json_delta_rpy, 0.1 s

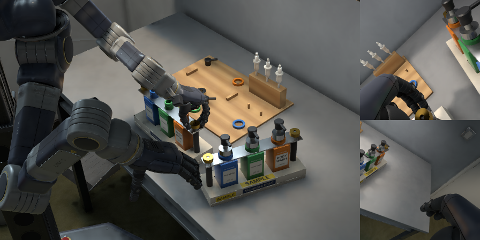R 271 -522 384, 0 0 -100, 98 20 0, 96, tips 15 -12 123, 21 106 124, 4 106 125, -13 107 122, -28 104 102. L 419 -66 145, 0 -1 -100, -96 -29 0, 24, tips 14 -28 125, 24 -67 126, 7 -66 126, -10 -40 66, -22 -39 60. Base. Camera 212 -1287 1160, 10 77 -63, 98 -19 -7

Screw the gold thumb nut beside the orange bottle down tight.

{"left": {"rotation": {"roll": -0.1, "pitch": 0.2, "yaw": -3.3}, "grip": 0.08, "thumb": {"thumb_x": 0.8, "thumb_y": 4.4, "thumb_z": 0.9}, "index": {"index_x": 0.0, "index_y": 1.3, "index_z": 0.9}}}
